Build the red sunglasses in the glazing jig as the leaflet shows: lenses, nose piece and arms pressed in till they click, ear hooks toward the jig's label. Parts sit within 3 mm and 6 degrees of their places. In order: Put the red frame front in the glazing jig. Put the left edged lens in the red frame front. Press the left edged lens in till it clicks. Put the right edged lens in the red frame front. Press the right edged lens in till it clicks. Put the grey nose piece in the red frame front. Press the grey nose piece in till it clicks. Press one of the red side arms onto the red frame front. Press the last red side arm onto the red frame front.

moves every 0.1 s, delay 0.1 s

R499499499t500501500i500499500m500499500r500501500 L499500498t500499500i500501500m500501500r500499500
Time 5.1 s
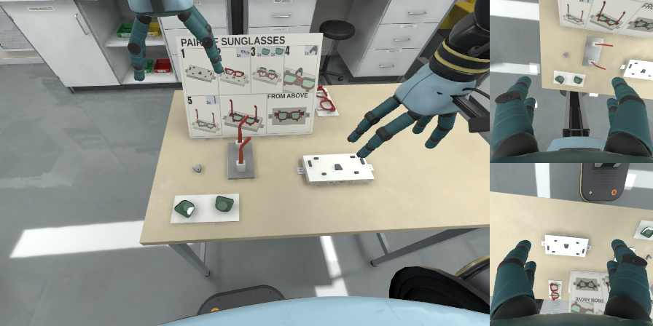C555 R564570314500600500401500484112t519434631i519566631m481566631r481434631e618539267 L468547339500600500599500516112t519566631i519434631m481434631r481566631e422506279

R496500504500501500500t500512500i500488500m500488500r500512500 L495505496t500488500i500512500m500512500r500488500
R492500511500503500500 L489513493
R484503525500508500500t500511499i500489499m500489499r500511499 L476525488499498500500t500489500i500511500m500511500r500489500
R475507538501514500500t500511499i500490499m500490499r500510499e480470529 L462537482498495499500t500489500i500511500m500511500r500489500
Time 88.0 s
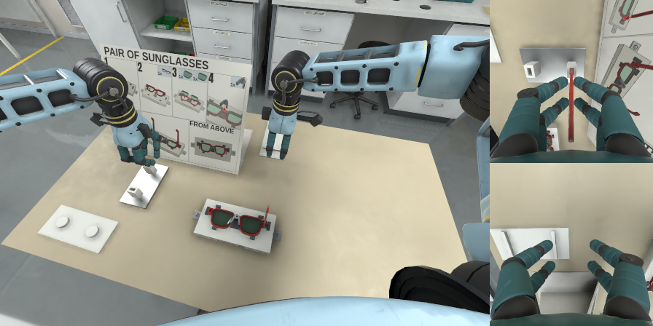C555 R520614348500600500475500403052t519466631i519534631m481534631r481466631e581535307 L432610335500600500526500596005t519510632i519488631m481490631r481512631e389538274

Lt500499500i500499500m500505500
Li500499500r500496500
Lt500493497i500509497m500507497r500494497
L501497498t500485493i500521490m500518489r500482490
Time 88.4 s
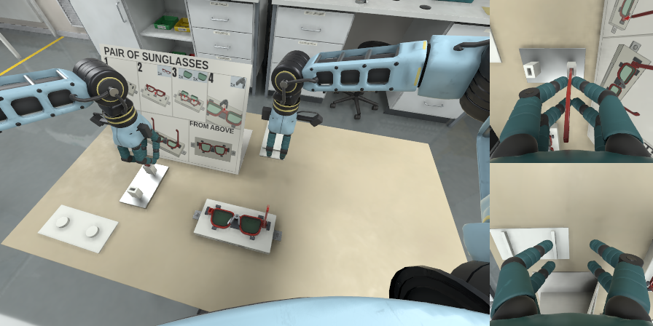C555 R520614348500600500475500403052t519466631i519534631m481534631r481466631e581535307 L432610335500600500526500596003t519507632i519488631m481494632r481508631e388538274

L501495498t500479488i500530482m500527481r500473482
L500489499t500479487i500531480m500528480r500472481
L500485499t500480488
L500479499m500527481r500473482
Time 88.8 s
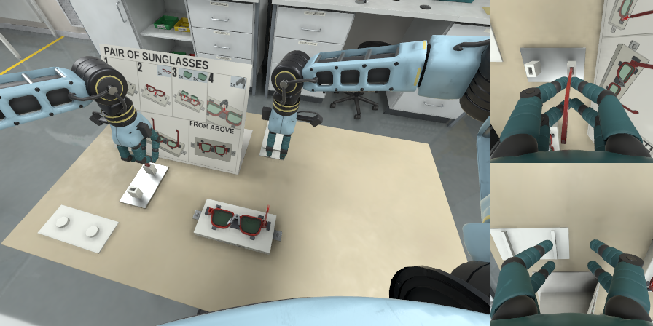C555 R520614348500600500475500403052t519466631i519534631m481534631r481466631e581535307 L432608335500600500526500596000t519504630i519490631m481496630r481506630e388537274

L500475499
L500473499
L500474499
L500478499
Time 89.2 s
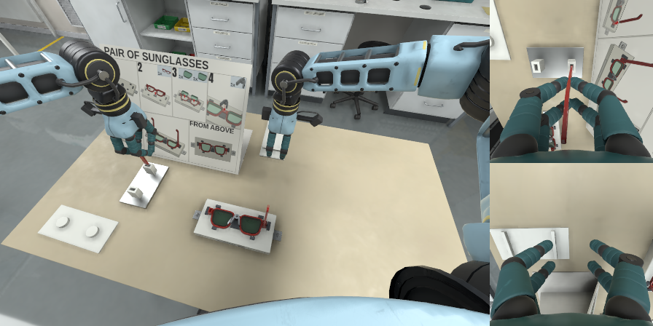C555 R520614348500600500475500403052t519466631i519534631m481534631r481466631e581535307 L432601335500600500526500596000t519504630i519490631m481496630r481506630e388535273

L501484499
L500490499
hold
hold
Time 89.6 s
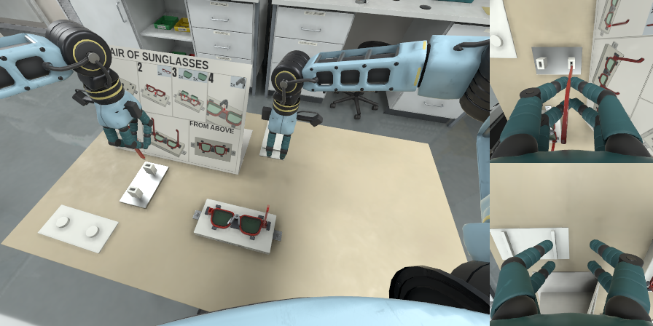C555 R520614348500600500475500403052t519466631i519534631m481534631r481466631e581535307 L432594335500600500527500596000t519504630i519490631m481496630r481506630e388533272

hold
L504496496500504500500
L508492492500510500500
L516489486499521500500
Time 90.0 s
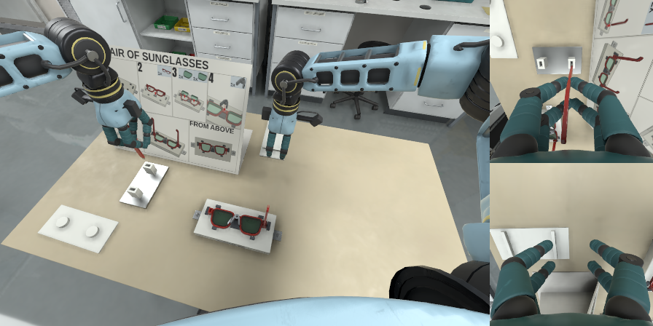C555 R520614348500600500475500403052t519466631i519534631m481534631r481466631e581535307 L432594335500600500529500596000t519504630i519490631m481496630r481506630e388533272

L523489479498530500500e503493501
L530490473498536500500e504493502
L535492470498539500500e506494504
L537494468498540500500e507497506
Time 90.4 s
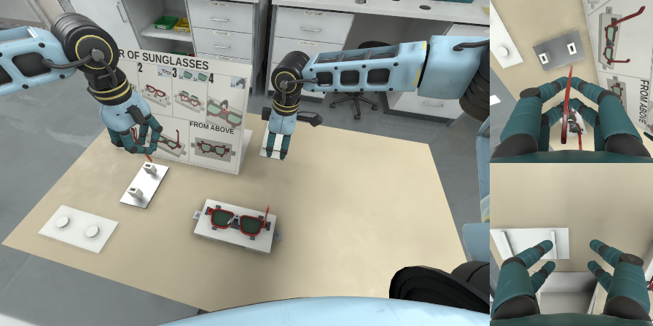C555 R520614348500600500475500403052t519466631i519534631m481534631r481466631e581535307 L440590328499600499560501580000t519504630i519490631m481496630r481506630e389531272

L538496467498540500500e509495507
L539498466498540500500e511496509
L539500465498539500500
L539501465498539501500
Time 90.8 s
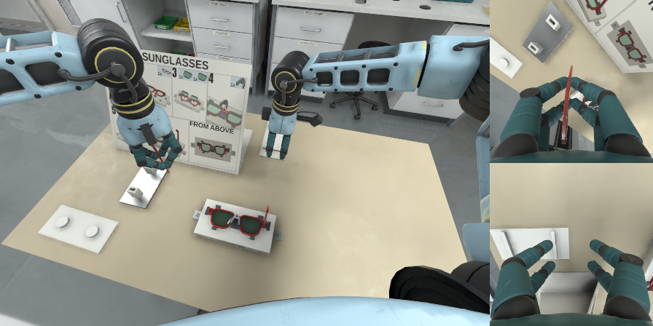C555 R520614349500600500475500403052t519466631i519534631m481534631r481466631e581535307 L453589317498600497590503543000t519504630i519490631m481496630r481506630e391529274

L539503465498539501500
L539506466499539501500t500481489i500531480
L537510468499537501500
L531514473499529500500
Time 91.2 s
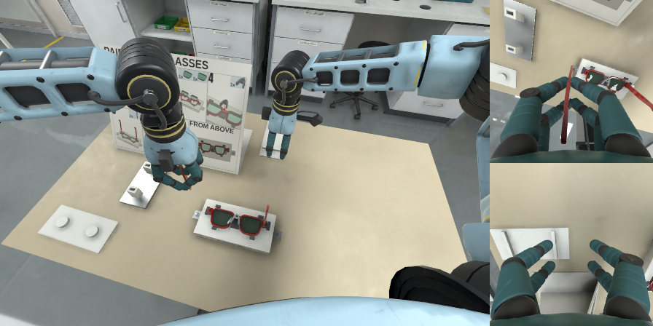C555 R520614349500600500475500403052t519466631i519534631m481534631r481466631e581535307 L467590305494600498600506498000t519504630i519490631m481496630r481506630e397528279

L523518479499520500500
L514519486499511500500
L506517493
L502513497
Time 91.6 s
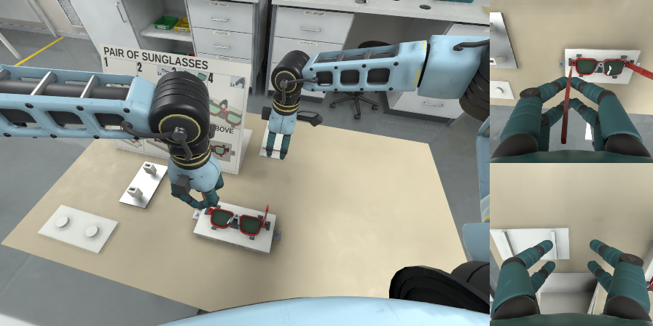C555 R520614349500600500475500403052t519466631i519534631m481534631r481466631e581535308 L474596299493600498597506475000t519504630i519490631m481496630r481506630e404530284

L500509499500500499500
L500506499
hold
hold
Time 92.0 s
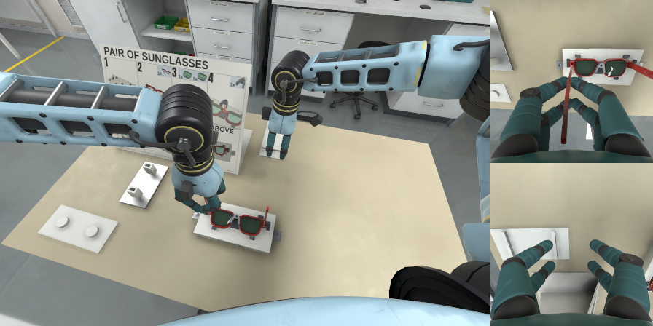C555 R520614349500600500475500403052t519466631i519534631m481534631r481466631e581535307 L474600299494600498596506474000t519504630i519490631m481496630r481506630e404532285

hold
L499500499
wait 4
L500502499
L500504499e503498501
L500506499501500500500t500482490i500532479e502499501
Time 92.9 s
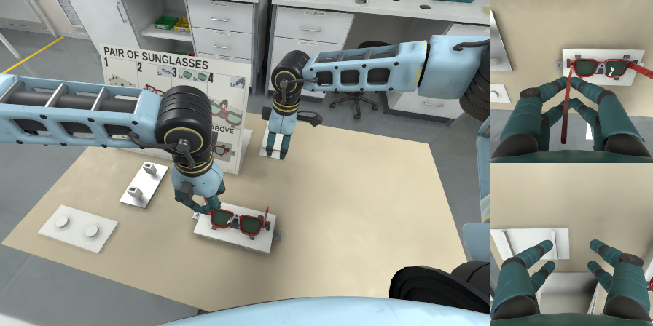C555 R520614349500600500475500403052t519466631i519534631m481534631r481466631e581535307 L474600299494600498596506474000t519504630i519490631m481496630r481506630e404532285

L499507499
L499506499
L499504499
L500503499
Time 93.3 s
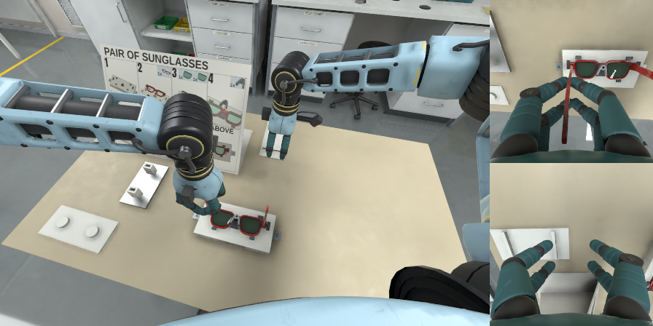C555 R520614349500600500475500403052t519466631i519534631m481534631r481466631e581535308 L474603299494600499596506474000t519504631i519490631m481496630r481506630e404532285

L500504499
L500505499
L500506499
L500507498
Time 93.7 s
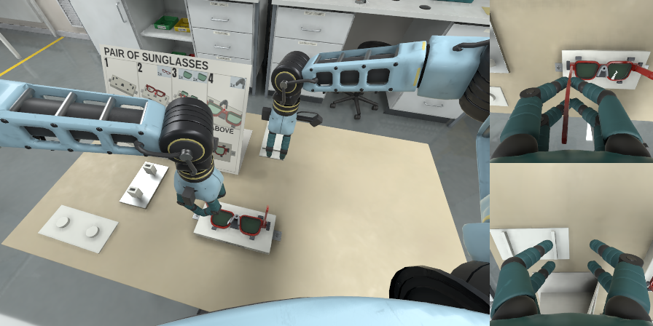C555 R520614349500600500475500403052t519466631i519534631m481534631r481466631e581535308 L474605299494600499596506474000t519504631i519490631m481496630r481506630e404533285

L500508498
L500508499
L499510499
L499511499
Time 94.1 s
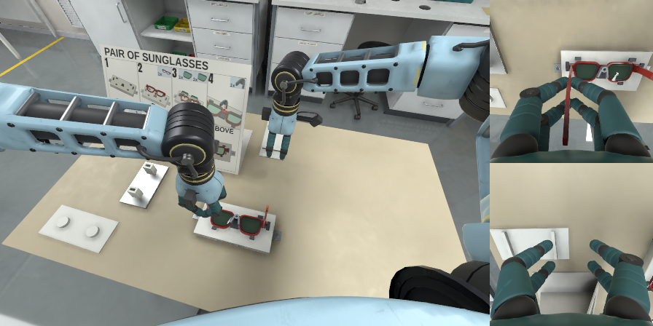C555 R520614349500600500475500403052t519466631i519534631m481534631r481466631e581535308 L474606299494600499596506474000t519504631i519491631m481496630r481506630e405534286

L499512499t500480488i500530481
L499512499
hold
hold
